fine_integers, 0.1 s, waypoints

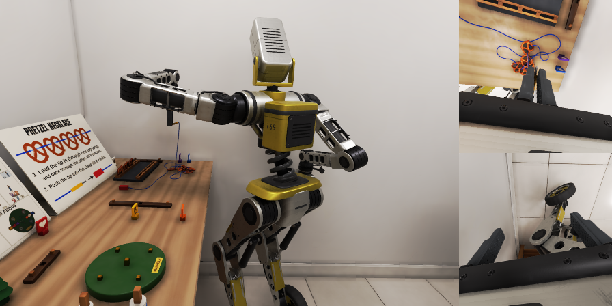R 80 -302 661, 0 -2 -100, -96 30 0, 110. L 419 273 1012, 9 1 -100, 81 -58 7, 7. Base. Camera -709 678 1208, 80 -53 -27, -54 -84 4
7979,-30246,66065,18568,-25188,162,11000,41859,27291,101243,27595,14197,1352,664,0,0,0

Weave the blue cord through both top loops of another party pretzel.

7977,-30270,66084,18568,-25190,159,11000,41888,27249,104170,27280,14044,2244,0,14,-5,-4
